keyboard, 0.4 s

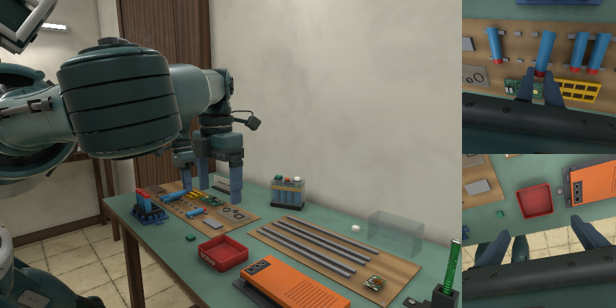R -31 189 536, 0 100 1, 62 0 -78, 99. L -151 292 858, 10 98 -16, -45 19 87, 17. Base. Camera 347, -1 21 98, 100 3 0

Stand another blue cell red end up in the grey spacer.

L> a7 r12 s3 k5 e12 l11 x7
